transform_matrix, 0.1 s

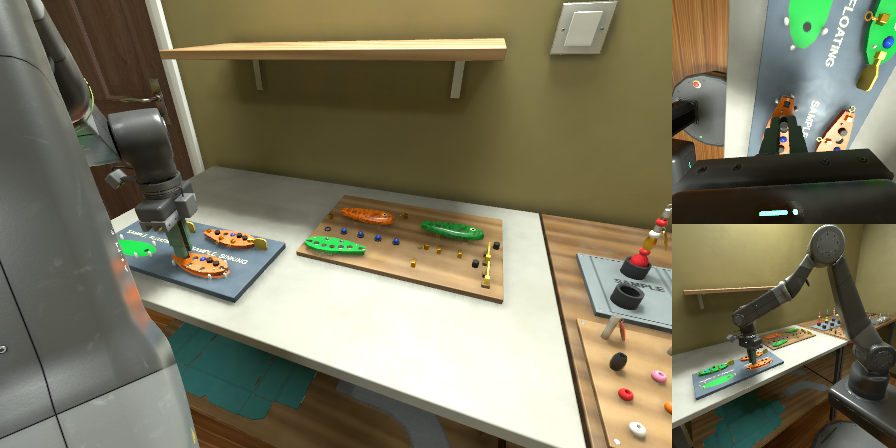R 431 365 54, 0 0 -100, 95 30 0, 11. Base. Camera 67 -121 421, 78 34 -53, 38 -93 -3
matrix: -0.297 0.955 0.000 0.431 0.955 0.297 -0.003 0.365 -0.003 0.000 -1.000 0.054; gripper: 0.011
base: 0.000 0.000 0.000

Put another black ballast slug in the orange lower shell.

matrix: -0.297 0.955 0.003 0.431 0.955 0.297 0.001 0.365 0.000 0.003 -1.000 0.049; gripper: 0.008
